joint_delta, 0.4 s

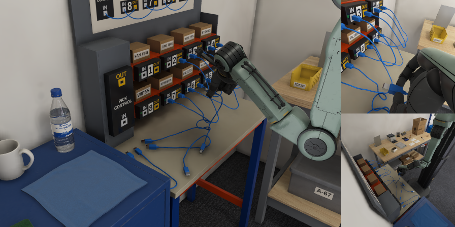R joints -15 -6 135 -41 -105 86, 484 -32 206, 41 6 -91, 14 -99 0, 3, tips 20 40 128, 25 69 131, 8 55 75, -13 52 67. Torso joints 735. Base. Camera -176 830 714, 63 -61 -48, -69 -72 2

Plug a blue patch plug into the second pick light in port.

R565527461526503434497t504520490i504480487m500500500r500500500
